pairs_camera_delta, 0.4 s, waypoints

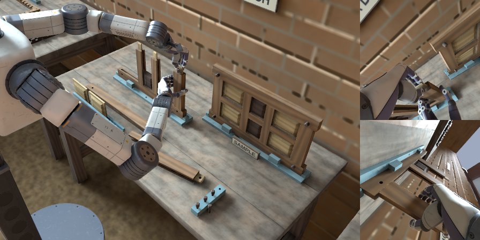R -8 -140 1560, 70 -32 64, -71 -42 57, 63, tips 15 8 124, 20 85 125, 4 86 125, -13 86 121, -27 86 110. L -1 -211 1499, 0 75 66, -72 46 -52, 1, tips 15 -39 123, 19 -56 125, 4 -56 125, -13 -51 122, -27 -52 109. Base. Camera 1098, 1 -75 -66

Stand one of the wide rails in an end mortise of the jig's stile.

R: position x=+0 y=+0 z=+1 rotation rx=+0.0 ry=+0.2 rz=+0.0 grip=+1 thumb thumb_x=-1 thumb_y=+0 thumb_z=+0 index index_x=+0 index_y=+1 index_z=+0 middle middle_x=+0 middle_y=+1 middle_z=+0 ring ring_x=+0 ring_y=+1 ring_z=+0 little little_x=-1 little_y=+4 little_z=-1 | L: position x=-1 y=+3 z=+1 rotation rx=-0.6 ry=-0.9 rz=+0.5 grip=-1 thumb thumb_x=+4 thumb_y=-29 thumb_z=-15 index index_x=+0 index_y=+19 index_z=-9 middle middle_x=+1 middle_y=+10 middle_z=-4 ring ring_x=+0 ring_y=+0 ring_z=+0 little little_x=+0 little_y=-1 little_z=+0
